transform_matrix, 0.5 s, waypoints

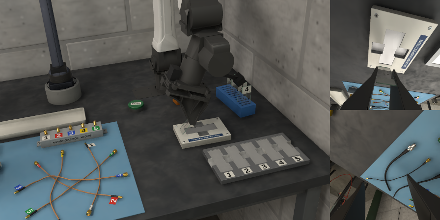R 347 -301 114, 37 2 -93, -73 63 -28, 75. L 324 293 50, -1 -39 -92, 100 -3 0, 26. Camera 1048 56 520, -84 20 -50, 26 96 -6
right matrix: -0.576 -0.728 0.372 0.347 -0.778 0.628 0.024 -0.301 -0.251 -0.276 -0.928 0.114; gripper: 0.075
left matrix: 0.028 1.000 -0.013 0.324 0.921 -0.031 -0.388 0.293 -0.388 -0.001 -0.922 0.050; gripper: 0.026

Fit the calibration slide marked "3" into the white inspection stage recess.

left matrix: 0.035 0.999 -0.003 0.325 0.994 -0.035 -0.102 0.313 -0.102 0.001 -0.995 0.036; gripper: 0.025
